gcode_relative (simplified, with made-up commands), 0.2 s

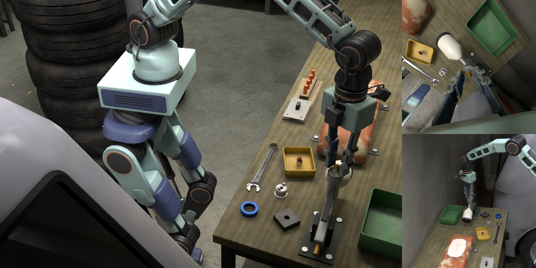R 559 -275 193, 0 -1 -100, 76 -65 1, 28. Base. Camera 495 -1119 899, -23 76 -61, 96 26 -4

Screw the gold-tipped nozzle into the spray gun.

G91 G1 X0.0 Y0.0 Z0.0 A-0.1 B0.0 C23.4 S28.2
